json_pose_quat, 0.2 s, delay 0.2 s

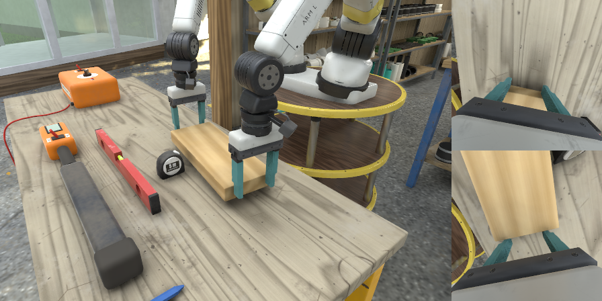R 550 -100 47, -1 -1 -100, 99 -13 -1, 76. L 597 281 50, 0 1 -100, 99 -12 0, 76. Camera 972 694 453, -51 -71 -49, -81 59 -2
{"right": {"position": [0.550, -0.100, 0.047], "rotation": [0.001, 0.750, 0.661, -0.008], "gripper": 0.076}, "left": {"position": [0.597, 0.281, 0.050], "rotation": [0.002, -0.750, -0.662, -0.004], "gripper": 0.076}}

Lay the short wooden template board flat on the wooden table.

{"right": {"position": [0.536, -0.031, 0.043], "rotation": [-0.001, 0.812, 0.584, 0.000]}, "left": {"position": [0.652, 0.317, 0.043], "rotation": [-0.001, -0.812, -0.584, -0.001]}}
